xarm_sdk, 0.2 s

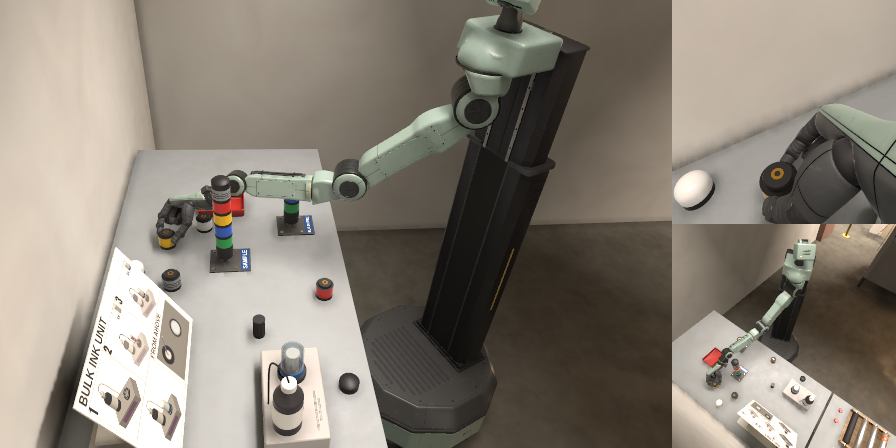R 800 -419 46, 65 28 -71, 40 -92 0, 27, tips 19 23 149, 20 85 150, 8 54 76, -13 51 67. Base. Camera 1097 879 1106, -45 -65 -61, -85 52 8
arm.set_servo_cartesian([800.2, -419.3, 46.1, 180.0, -44.7, 23.3])
arm.set_gripper_position(199)
arm.move_thumb(19.2, 23.3, 148.7)
arm.move_index(19.7, 85.0, 149.7)
arm.move_middle(8.4, 53.6, 75.5)
arm.move_ring(-13.4, 51.3, 67.4)
base.move(0.0, 0.0, 0.0)

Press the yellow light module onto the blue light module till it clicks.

arm.set_servo_cartesian([800.2, -419.4, 66.9, 179.9, -44.7, 23.4])
arm.set_gripper_position(88)
arm.move_thumb(21.4, 49.2, 142.8)
arm.move_index(23.8, 59.0, 142.7)
arm.move_middle(8.5, 53.0, 76.0)
arm.move_ring(-13.3, 50.7, 67.7)
base.move(0.3, 0.0, 0.0)
